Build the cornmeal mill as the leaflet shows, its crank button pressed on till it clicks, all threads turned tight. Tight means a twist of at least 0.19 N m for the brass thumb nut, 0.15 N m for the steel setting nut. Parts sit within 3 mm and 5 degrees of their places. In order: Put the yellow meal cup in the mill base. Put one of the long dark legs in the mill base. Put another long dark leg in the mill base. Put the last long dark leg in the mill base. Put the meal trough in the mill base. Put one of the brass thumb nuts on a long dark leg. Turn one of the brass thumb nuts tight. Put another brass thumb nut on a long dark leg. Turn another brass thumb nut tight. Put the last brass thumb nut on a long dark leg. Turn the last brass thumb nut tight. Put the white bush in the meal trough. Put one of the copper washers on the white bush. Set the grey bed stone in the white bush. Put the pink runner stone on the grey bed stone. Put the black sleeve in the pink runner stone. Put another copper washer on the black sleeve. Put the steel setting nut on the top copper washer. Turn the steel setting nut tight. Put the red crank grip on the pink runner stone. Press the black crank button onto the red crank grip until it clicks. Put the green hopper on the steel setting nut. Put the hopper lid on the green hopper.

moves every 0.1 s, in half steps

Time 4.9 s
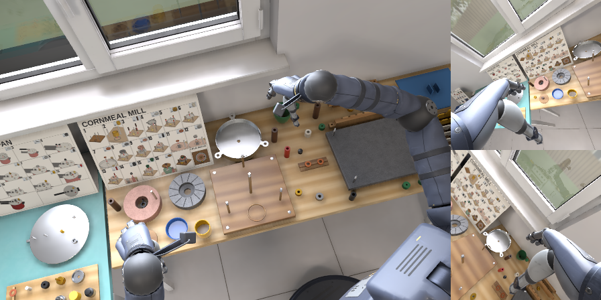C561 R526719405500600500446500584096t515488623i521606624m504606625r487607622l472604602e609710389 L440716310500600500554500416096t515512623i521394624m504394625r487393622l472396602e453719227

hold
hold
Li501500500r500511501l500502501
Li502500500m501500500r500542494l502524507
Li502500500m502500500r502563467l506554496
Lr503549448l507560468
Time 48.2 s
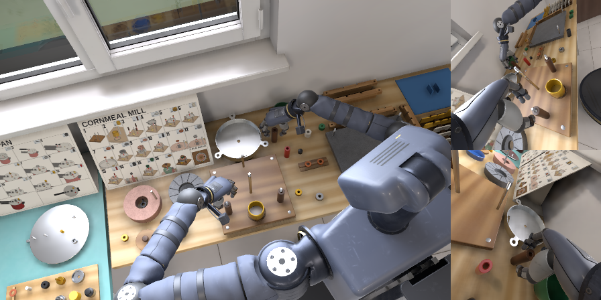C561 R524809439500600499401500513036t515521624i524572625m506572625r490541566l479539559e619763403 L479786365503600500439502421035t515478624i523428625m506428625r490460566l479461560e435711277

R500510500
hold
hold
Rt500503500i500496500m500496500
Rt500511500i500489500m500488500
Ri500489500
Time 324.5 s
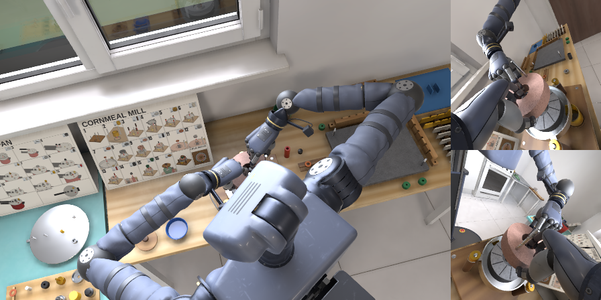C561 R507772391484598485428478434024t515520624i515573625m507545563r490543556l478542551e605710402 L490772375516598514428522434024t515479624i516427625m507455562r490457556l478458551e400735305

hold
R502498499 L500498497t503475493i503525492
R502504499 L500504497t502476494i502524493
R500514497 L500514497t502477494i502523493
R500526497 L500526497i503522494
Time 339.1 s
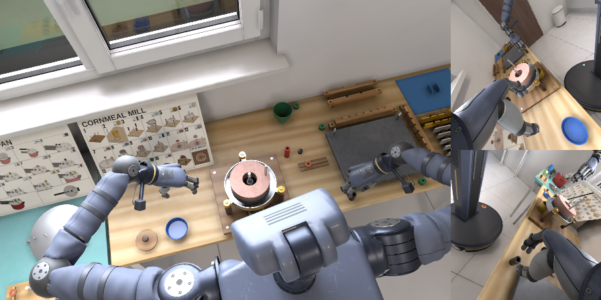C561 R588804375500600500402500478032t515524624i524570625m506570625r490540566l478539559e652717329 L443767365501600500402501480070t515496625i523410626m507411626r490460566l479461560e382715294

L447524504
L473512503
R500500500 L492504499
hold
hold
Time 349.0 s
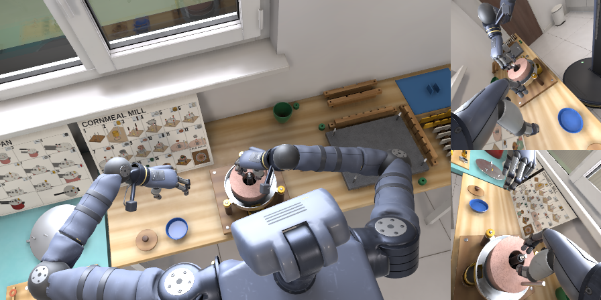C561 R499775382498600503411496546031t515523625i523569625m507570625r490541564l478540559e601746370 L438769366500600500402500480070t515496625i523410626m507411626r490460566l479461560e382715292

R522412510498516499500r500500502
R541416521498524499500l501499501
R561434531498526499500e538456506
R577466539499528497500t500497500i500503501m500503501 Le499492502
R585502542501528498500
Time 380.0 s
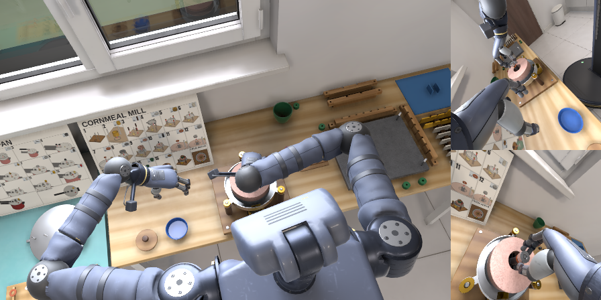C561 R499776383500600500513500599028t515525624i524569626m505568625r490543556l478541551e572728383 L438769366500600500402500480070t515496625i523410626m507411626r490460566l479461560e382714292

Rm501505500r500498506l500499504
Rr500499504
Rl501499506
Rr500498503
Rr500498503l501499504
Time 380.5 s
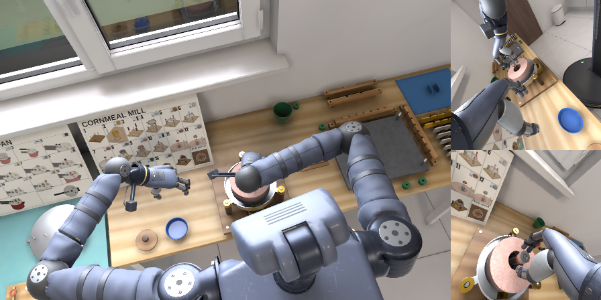C561 R499776383500600500513500599038t515520624i524573626m506573625r490540562l479540557e572728383 L438769366500600500402500480070t515496625i523410626m507411626r490460566l479461560e382714292

Rr500499503
hold
Rr500501501
R500498500500490500500r500501501e507482505
R500500500500468500500r500501501e524454511
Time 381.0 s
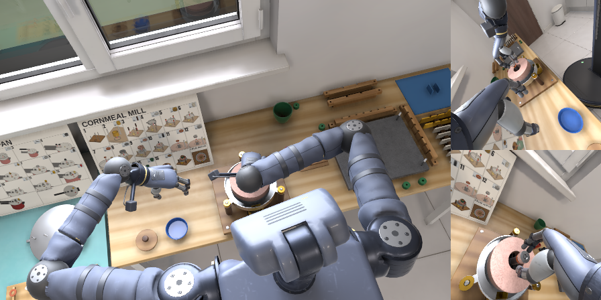C561 R498776383500600500507500600038t515520624i524573626m506573625r490540565l479539560e572726383 L438769366500600500402500480070t515496625i523410626m507411626r490460566l479461560e382714292

R500500500500444500500r500500501
R503500499500420500500
R504498500499406502500
R504498501499402502500
R502498501499402502500
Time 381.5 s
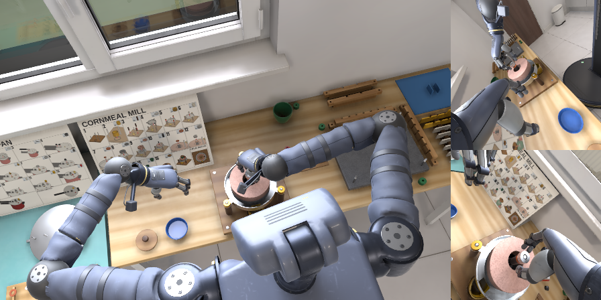C561 R499776382501600500433500575038t515520624i524573626m506573625r490540566l479539560e591717383 L438769366500600500402500480070t515496625i523410626m507411626r490460566l479461560e382714292

R500500500500404500500
R499500502499410502500e539452493
R501498503497422501500
R501496503499434502500
R499498502499438502500
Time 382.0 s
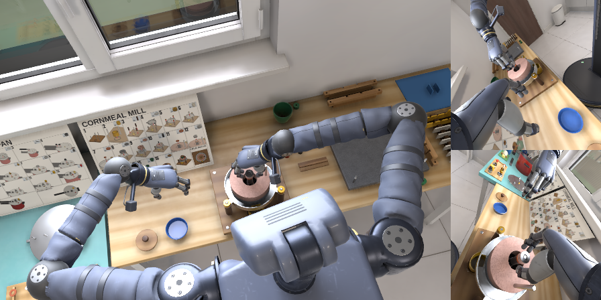C561 R499776382501600500400501509038t515520624i524573626m506573625r490540566l479539560e600706382 L438769366500600500402500480070t515496625i523410626m507411626r490460566l479461560e382714292

R499500502499438502500
R499500504500436500500e493538502
R499500502500434500500e489566500
R500500500498424499500
R500500500500410500500
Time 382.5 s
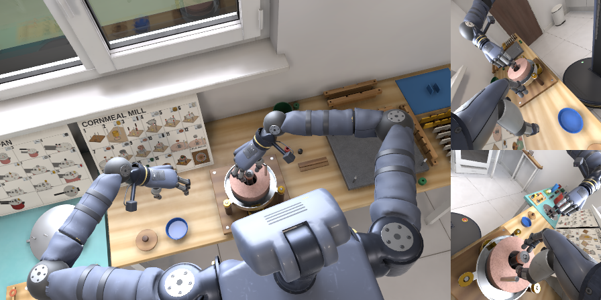C561 R499776383500600500416500446038t515520624i524573626m506573625r490540566l479539560e595715383 L438769366500600500402500480070t515496625i523410626m507411626r490460566l479461560e382714292

R498500499499402502500
R498500499500400500500
R498500499501400498500e403502509
R497500501501400498500t500502500i500496499m500498500
R497500501501414498500t500510500i500488499m500490500e413490500
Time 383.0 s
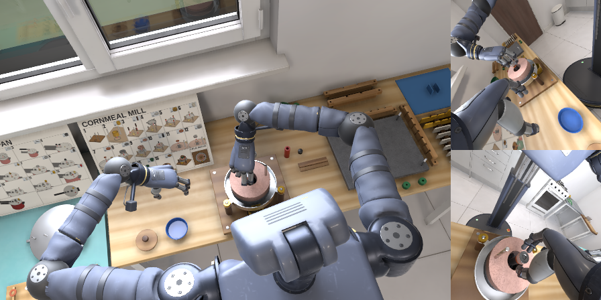C561 R498776383499600499493499400035t515521624i524571625m506572625r490540566l479539560e572719385 L438769366500600500402500480070t515496625i523410626m507411626r490460566l479461560e382714292

R500500500503432499500t500507499i500496499m500498499
R502500501503460499500t500500501i500500501m500499500
Rt500498500i500501500m500496500
R502500501501502498500i500501500m500497501
R502500501500508500500m500496500
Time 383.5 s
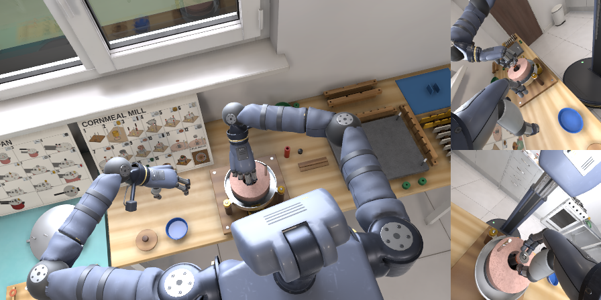C561 R499776383500600500515499401027t515525624i524568625m506565625r490540566l479539560e564718385 L438769366500600500402500480070t515496625i523410626m507411626r490460566l479461560e382714292

R500500500500524500500t501508498i499496499m500497499
R500500500500546500500t502525493i498488497m500490496r500501498l500500498e539502504
R502500501500570500500t504536485i498482494m499484492r500500497
R504500500500588500500t505537483i498482493m499484492r500500497l501500497e583502501
R503500497500596500500t506537482i497481493m500483492r500500497
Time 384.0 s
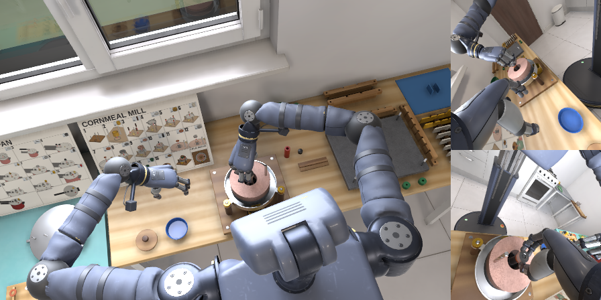C561 R499776384500600500457500410018t513531623i524565624m505562624r490540563l479539557e577719385 L438769366500600500402500480070t515496625i523410626m507411626r490460566l479461560e382714292

R503498497502598501500t507536483m500484492r500500497l501501497
R504500495500598500500i497480493r500500497e588484487
R504500495499598502500t510535483r500500497l500500498
R502498494499586502500t510534484i498481493m501486493r500500497l500500498e552456491
R502498494499570502500t510532485i497482493m501487494l500500498
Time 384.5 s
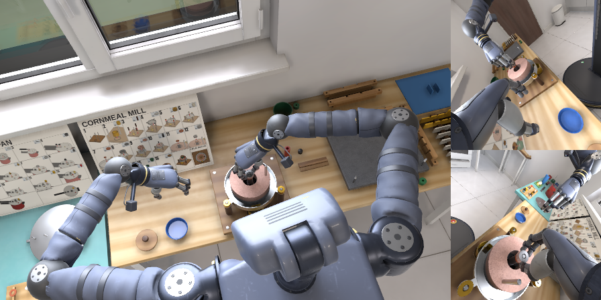C561 R499776384500600500404500474017t512532623i524565625m505561624r491540558l479540553e597713382 L438770366500600500402500480070t515496625i523410626m507411626r490460566l479461560e382714292

R500500494500562500500t510531486r499501498l500501498e518450498
R501500492501560498500t509529487i497483494m500488494
R501500492501560498500t509529488m500489495l500501499
R499500491500562500500r500502499l500501499
R499500491500566500500t509528488m500490495
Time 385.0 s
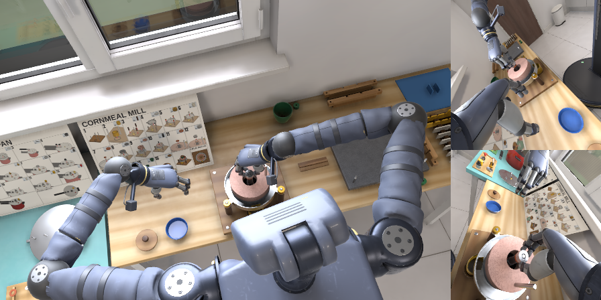C561 R499776384500600500405500531017t513531623i524565625m505561624r490542556l478541551e600706382 L438769366500600500402500480070t515496625i523410626m507411626r490460566l479461560e382715292

R497500490500578500500
R495500490500588500500
R495500492500594500500
R494500493500596500500e419534513
R492500493501598498500e404530512
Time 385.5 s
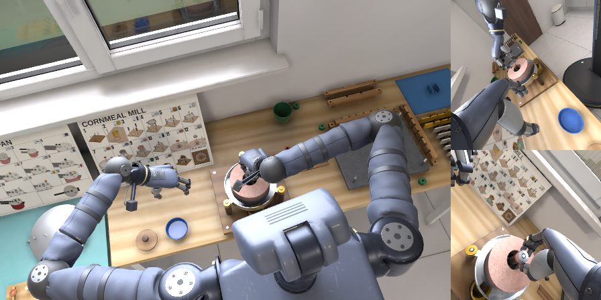C561 R500776383500600499461500592017t514531623i524565625m505561624r490542556l478542551e589717384 L438769366500600500402500481070t515496625i523410626m507411626r490460566l479461560e382714292

R491500495501594498500e404534505
R491500497501578498500e416522501
R491500497503558499500t506520493i498488496m500493497e435498502
R492498497502530501500t501505499i499497500m500498500e461490501
R492498499500508500500t500499500i500501500m500501500e485492501
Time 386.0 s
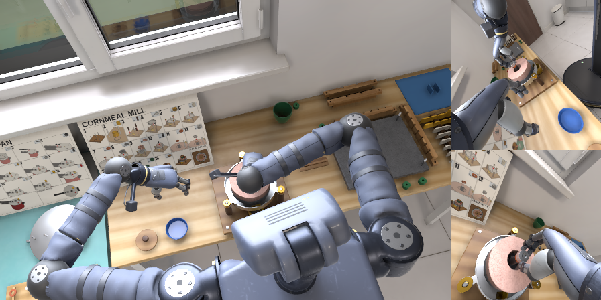C561 R499776382500600500514500599019t512530623i524567625m505562624r490542556l478542551e571720385 L438769366500600500402500481070t515496625i523410626m507411626r490460566l479461560e382714292

Rt501498500i500502500m500502500
Rt501497500i500503500m500503500
Rt501494500i500505500m500505500r500500501l500500501
Rt502491500i500506500m501508500r500500503l500499503
Rt502494501i500503500m502508500r500499503
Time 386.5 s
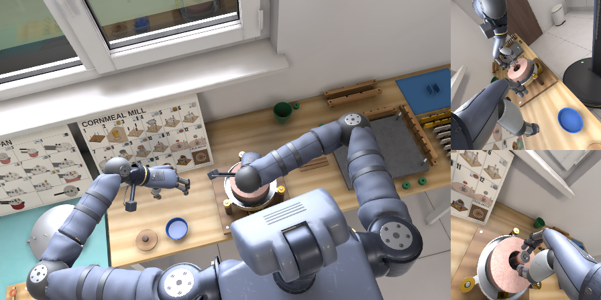C561 R498776382500600500513500599035t514522623i524573625m505571624r490542558l478541553e571719385 L438769366500600500402500480070t515496625i523410626m507411626r490460566l479461560e382714292

Rm501505501r500498507l501498505
Rm501501501l500500503
Rr500500504l500500503
Rm500499500r500500502l500500502
Rr500500502
hold
Rl501500501
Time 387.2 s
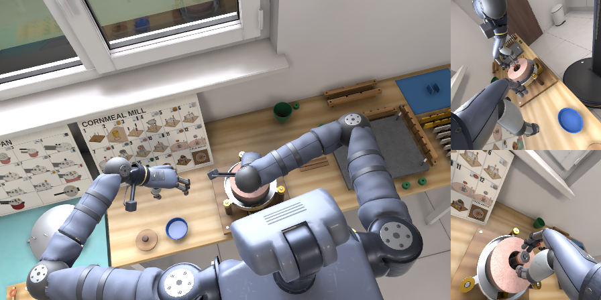C561 R499776382500600500513500599038t515520624i524573625m506573625r490540566l478540558e571719385 L438769366500600500402500480070t515496625i523410626m507411626r490460566l479461560e382714292

R500500500500492500500
R500500500500468500500
R502500501500442500500l500499501
R504500501500418500500e578466501
R504500500500402500500
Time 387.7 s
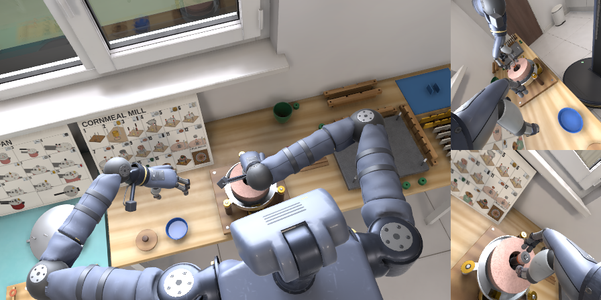C561 R498776383500600500473500596038t515520624i524573625m506573625r490540566l479539560e581715385 L438769366500600500402500480070t515496625i523410626m507411626r490460566l479461560e382714292

R504500500500394500500e591460489
R502500501499396502500
R502498501497406501500e555456488
R502500501497414501500e524436492
R499498502499426502500
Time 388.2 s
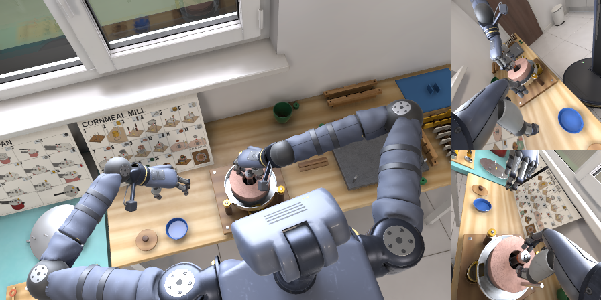C561 R499777382501600500407501537038t515520624i524573625m506573625r490540566l479539560e597702383 L438769366500600500402500480070t515496625i523410626m507411626r490460566l479461560e382714292

R499498502499440502500
R499498502499448502500
R499498504499450502500e499516502
R500500504500444500500e508564503
R502502501500436500500e504590501
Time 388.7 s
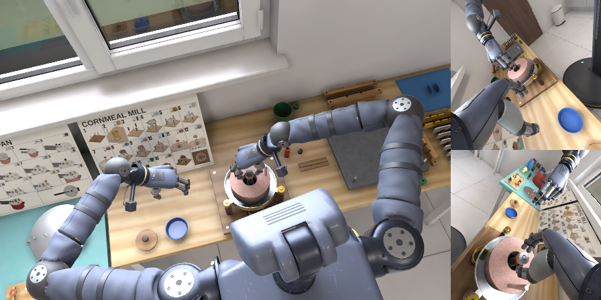C561 R499776383501600500401501485038t515520624i524573625m506573625r490540566l479539560e597702383 L438769366500600500402500480070t515496625i523410626m507411626r490460566l479461560e382714292

R501500498499430502500e489592500
R500500500500420500500
R499500502500406500500
R497500501500398500500
R498500499500394500500e405508510
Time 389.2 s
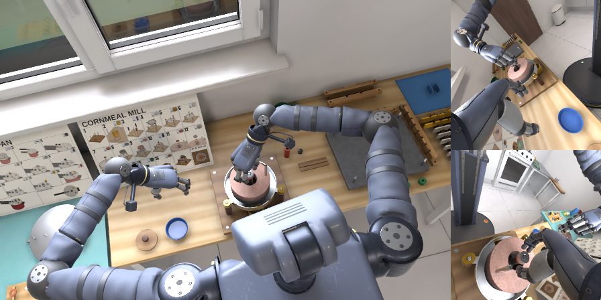C561 R499776383500600500442499418038t515520624i524573625m506573625r490540566l479539560e585718384 L438769366500600500402500480070t515496625i523410626m507411626r490460566l479461560e382714292

R498500499500402500500t500508500i500492500m500491500
R497500501503420499500t500504500i500499500m500498500
R500500500503448499500t501518496i499492498m500492497r500500498l500501498
R502500501t500504500i500495500m500495500r500499500l500501500
R502502501501498498500t500497501i500497501m500496501
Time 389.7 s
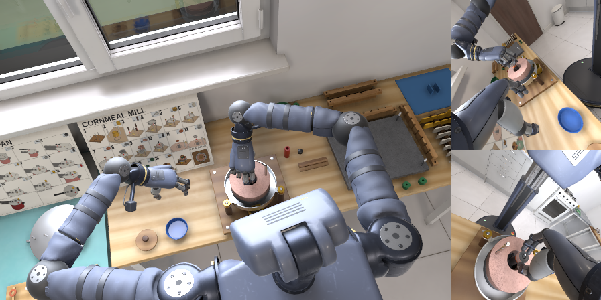C561 R498776383499600499499499400022t515528624i523566625m506565624r490540565l478539559e569718385 L437769366500600500402500480070t515496625i523410626m507411626r490460566l479461560e382714292

R503500499501504498500t500502500i500501501m500501501r500500501
R502500501503518499500t502520493i499494497m500494496r500501498l501500499e516494502
R500500500503540499500t504535485i498485494m499486492r500500497l501500497
R502500501500564500500t506539481i498482493m499483491r500500497e559500501
R503500499499584502500m499484493r500500497l500500498
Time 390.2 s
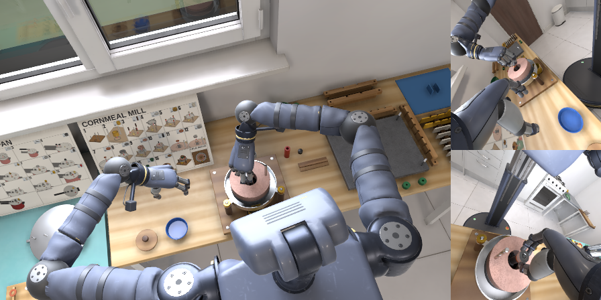C561 R499777384500600500471500404018t514531623i524565624m506563623r490540563l479540557e576718385 L437770366500600500402500480070t515496625i523410626m507411626r490460566l479461560e382714292

R503498497500596500500t507537482i497480493m500483493r500500497l500500498e590494493
R504498495500598500500r500500497l500500498
R502500494500596500500r500500497l501501498
R502500494499590502500t510536483i496482493r500501497l500501498e557454491
R500500494499582502500t510534485i496483494m499485493l500501498e530414498
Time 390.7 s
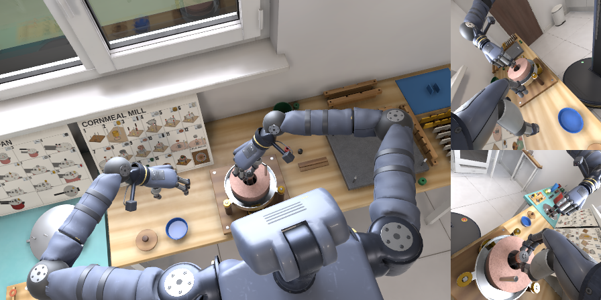C561 R499777384500600500408500461017t511531623i525564624m506563624r491540559l479541554e596712383 L438769366500600500402500480070t515496625i523410626m507411626r490460566l479461560e382714292

R500500494500570500500t510532486i496484494m499486494r499501498l500500498e509406499
R500500494500560500500t510530487i496485495m499487494l500501498
R500500494500556500500t510529488m500488495r500501499
R500500494500556500500t510528488i497485495
R498500493500560500500t509528489r500502499
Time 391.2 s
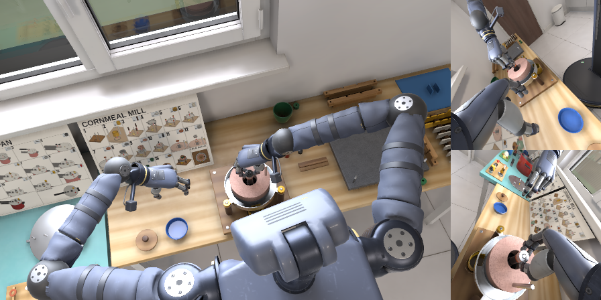C561 R499777383501600500402500519018t513531623i524565625m506563624r490542557l478542551e597698382 L438769366500600500402500480070t515496625i523410626m507411626r490460566l479461560e382714292

R498500493499564502500
R496500492499574502500
R496500492500588500500e458546510
R494500493500596500500
R493500495500598500500e414534513
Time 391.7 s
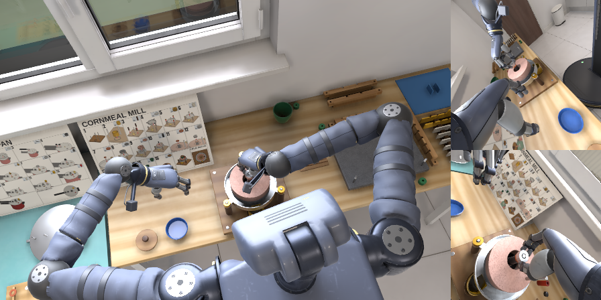C561 R500777383500600500441500581018t514531623i524565625m506562624r490543556l478542551e590710384 L438769366500600500402500480070t515496625i523410626m507411626r490460566l479461560e382715292

R493500495500598500500e405528510
R492500497500598500500e403536503
R492500497500590500500e411534497
R492500497502574501500e427512497
R492500499502550501500t504515496i498492498m500495498e446492497
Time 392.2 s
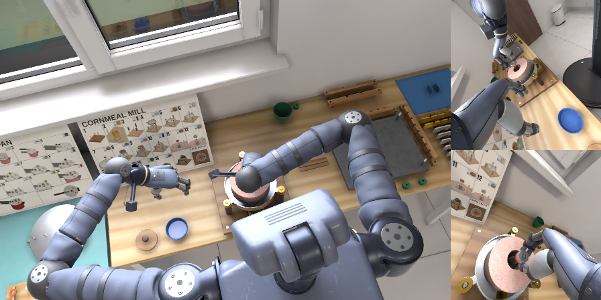C561 R500777382500600500520500598018t514531623i524565625m506562624r490543556l478542551e569716385 L438769366500600500402500480070t515496625i523410626m507411626r490460566l479461560e382714292

R494500500500524500500t500499500i500499500m500499500
Rt500498500i500501500m500501500
Rt501498500i500503500m500502500
Rt501497500i500504500m500504500
Rt501492500i500507500m500508500r500499502l500499501
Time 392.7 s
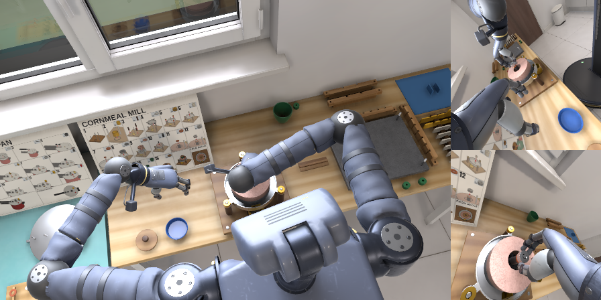C561 R499777383501600500531500595025t514527624i524569625m505566625r490543556l478542551e565716385 L438769366500600500402500480070t515496625i523410626m507411626r490460566l479461560e382714292

Rt501492500i500504500m501508500r500497503l500500503
Rt501495500r500498506l500499504
Rm501501500r500499504
Rm500500501l501497504
Rr500500502l501498503
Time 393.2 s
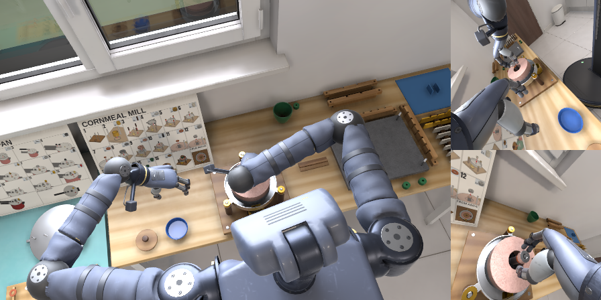C561 R499777382500600500531500595038t515520624i524573625m507573625r490540562l478540556e565716385 L438769366500600500402500480070t515496625i523410626m507411626r490460566l479461560e382714292

Rr500500502l501499503
Rr500500502
Rr500500502
Rr500500502l500500501
R500500500500488500500
R500500500500466500500
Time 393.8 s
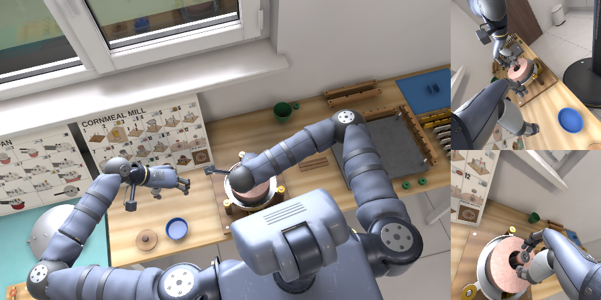C561 R498777382500600500524500597038t515520624i524573625m506574626r490540566l479539559e566715385 L438769366500600500402500480070t515496625i523410626m507411626r490460566l479461560e382714292

R502500501500442500500
R502498501499422502500e569468504
R503498499499412502500
R503498499500410500500e584466497
R502500501500408500500
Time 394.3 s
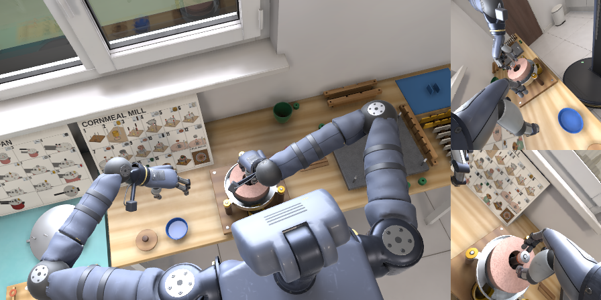C561 R499777382501600500450500587038t515520624i524573625m506574626r490540566l479539560e583707386 L438770366500600500402500480070t515496625i523410626m507411626r490460566l479461560e382715292

R502500501499408502500e573466486
R502500501499408502500
R503500499497408501500
R500500500497418501500t500507501i500492500m500491500e501428492
R499496504499436502500t500511501i500489500m500488500
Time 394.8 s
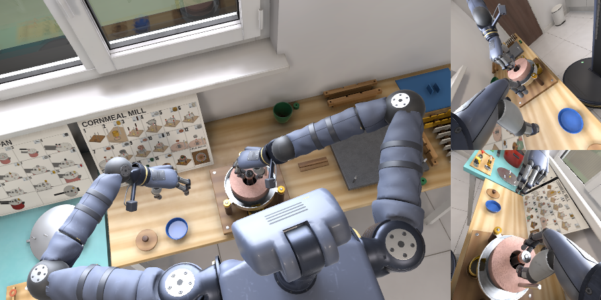C561 R499777382501600500403501523030t515523624i524569625m506569626r490540566l479539560e594694383 L438769366500600500402500480070t515496625i523410626m507411626r490460566l479461560e382714292

R498496506499456502500t500510500i500495500m500494499
R499498504499480502500t500505500i500495500m500500499e486470497
R500498500499498502500t501512496i499494498m500493497l500500499
R502500501500504500500t503527490i498487496m499485495r500500497l500500498
R500500500500512500500t504536484i497483493m499481492l501500497
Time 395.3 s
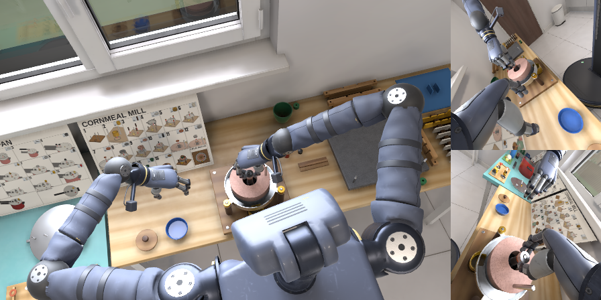C561 R499777383500600500401500511019t515530624i524563625m506564625r490540564l479539558e591687382 L438769366500600500402500480070t515496625i523410626m507411626r490460566l479461560e382714292

R499500497500530500500t503532486i497484494m499483493r500500497e526546503
R501500498500552500500t503531487r500500497l501501497
R501500498500574500500t504533486m500483493r500500497
R500500500500588500500t504531487m500483493r500500497l500500498
R500500500500592500500t503528489i498486495m500484493r500500497l500500498e457544512
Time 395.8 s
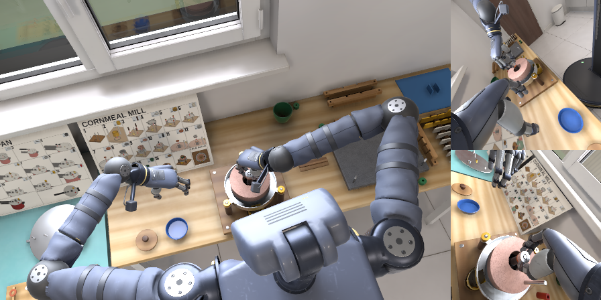C561 R499777383500600499425500567019t515530624i524563625m506564625r490540560l479539554e594702384 L438769366500600500402500480070t515496625i523410626m507411626r490460566l479461560e382714292

R498500499501590498500t503525491i498487496m500486494l500500498
R498500499501590498500t502523492i498488497m500487495r500501498l500501498
R500500500500590500500t502521493i498489497e416524508
R501500498501590498500t502520494i498490497m500489496r499501499l500501499e411512504
R499500497501584498500t501518494i499491497m500490496r499501499l500501499e417514499 Le500502500
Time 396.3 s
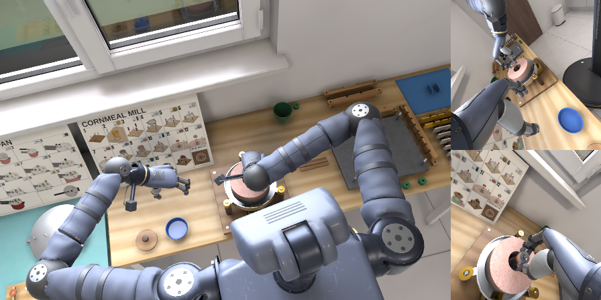C561 R499777383500600500501500600019t515529624i524563626m506564626r490541557l479541552e574709386 L438769366500600500402500480070t515496625i523410626m507411626r490460566l479461560e382713292

R499500497501570498500t501517495i499492498m500491497
R501500498499550497500t501510497i499495499m500494498
R501500498498524499500t501502500i499499500m500499500
R501500498500506500500t501499500i499501500m500501500r500499501l500499501
Rt501498500i500503500m500502500
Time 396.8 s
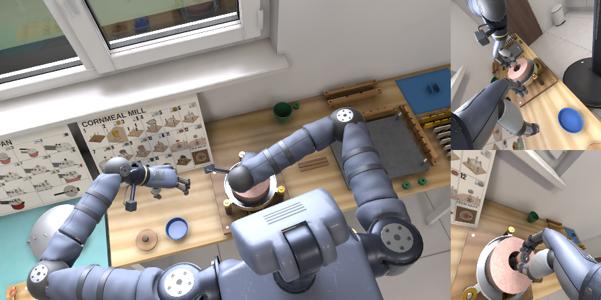C561 R499777383500600500530500595023t515528625i524565626m506566626r490541557l478541552e565713385 L438769366500600500402500480070t515496625i523410626m507411626r490460566l479461560e382714292

Rt500497500i500503500m500503500
Rt500494500i500506500m500505500r500500501l501500501
Rt500493500i499508499m500507499r500500504l501499504
Ri500505499m500504499r500499504
Rt500498500r500498503
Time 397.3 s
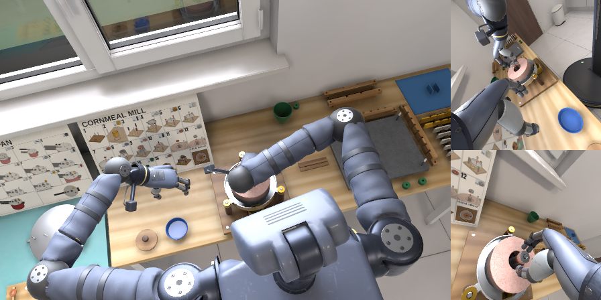C561 R499777383500600500530500595038t515520625i524573625m506573625r490539562l479539556e565713385 L438769366500600500402500480070t515496625i523410626m507411626r490460566l479461560e382714292

Rr500500502l500500502
Rr500500502
Rr500500502l500500502
Rr500500502
Rl500500502
Rr500501502
R501500498500490500500l501500501
R501500498500468500500
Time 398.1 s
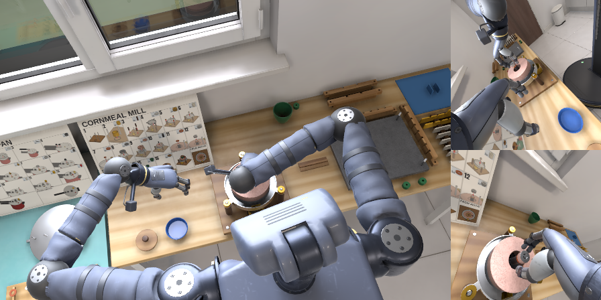C561 R499777382500600500524500597038t515520625i524573625m506573625r490540566l479539559e565713385 L438769366500600500402500480070t515496625i523410626m507411626r490460566l479461560e382714292

R500500500500442500500e545470506
R502500501500418500500
R504498501499404502500
R504498501499400502500e592464493
R503500499500400500500 Le500500500
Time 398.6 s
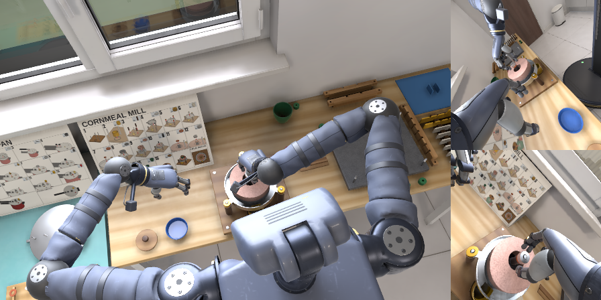C561 R499776383501600500446500584038t515520625i524573625m506573625r490540566l479539560e584704386 L438769366500600500402500480070t515496625i523410626m507411626r490460566l479461560e382714292

R501500498500398500500
R500500500497404501500e554458486
R499496504499422502500
R500498500499438502500e498444493
R501500498497442501500e467422492
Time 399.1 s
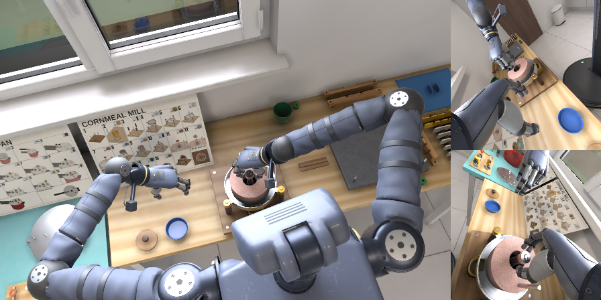C561 R499777382501600500403501523038t515520625i524573625m506573625r490540566l479539560e593692383 L438769366500600500402500480070t515496625i523410626m507411626r490460566l479461560e382714292

R499498504499450502500e464436493
R497496508501460503500e490486498
R499500502500462500500e521542506
R502500501500462500500e533574508
R504500500500462500500e528580506
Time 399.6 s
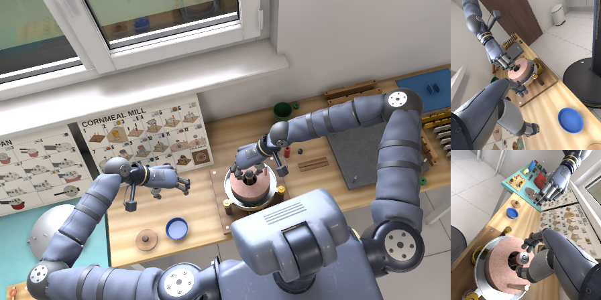C561 R499776383500600500401500485038t515520625i524573625m506573625r490540566l479539560e593693383 L438769366500600500402500480070t515496625i523410626m507411626r490460566l479461560e382714292

R502500501500452500500e520592503
R500502500500430500500e494602504
R500502500500414500500
R497500501500404500500
R497500501500400500500e415524511
